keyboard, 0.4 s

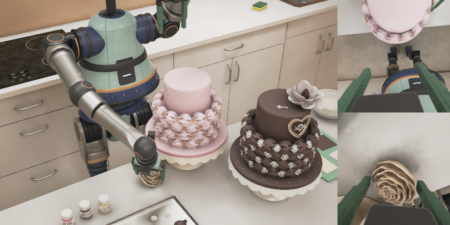R -71 1030 1151, 2 88 47, -97 -10 23, 80. L 8 591 1402, 0 100 0, -86 0 -51, 80. Camera 1970, 0 56 83, 100 1 0

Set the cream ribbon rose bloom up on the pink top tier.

R> f6 w4
